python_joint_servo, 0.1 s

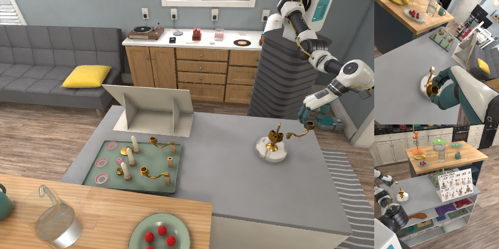R joints 62 18 36 -26 -100 98, 568 -512 222, 11 2 -99, -44 -89 -7, 18, tips 14 31 124, 24 65 125, 6 64 125, -10 43 56, -22 42 51. Torso joints 462. Base. Camera 937 -1201 798, -68 29 -68, 42 91 -3
arm.servo_j([1.085, 0.312, 0.622, -0.447, -1.739, 1.710])
arm.gripper.move(0.018)
arm.move_thumb(0.014, 0.031, 0.124)
arm.move_index(0.024, 0.065, 0.125)
arm.move_middle(0.006, 0.064, 0.125)
arm.move_ring(-0.010, 0.043, 0.056)
arm.move_little(-0.022, 0.042, 0.051)
torso.move(0.462)
base.move(0.000, 0.000, 0.000)

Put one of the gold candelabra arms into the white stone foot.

arm.servo_j([1.139, 0.280, 0.517, -0.446, -1.778, 1.890])
arm.gripper.move(0.004)
arm.move_thumb(0.017, 0.050, 0.118)
arm.move_index(0.022, 0.050, 0.120)
arm.move_middle(0.006, 0.057, 0.122)
arm.move_ring(-0.010, 0.042, 0.056)
arm.move_little(-0.021, 0.041, 0.052)
